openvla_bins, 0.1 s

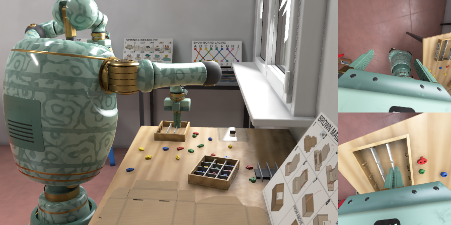R 37 57 1655, 1 96 28, 99 4 -17, 2. L -326 -225 1766, 1 96 29, 85 14 -51, 110. Base. Camera 574, -1 -96 -29

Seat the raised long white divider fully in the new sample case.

128 131 129 128 128 128 0 128 128 128 128 128 128 255 128 128 128
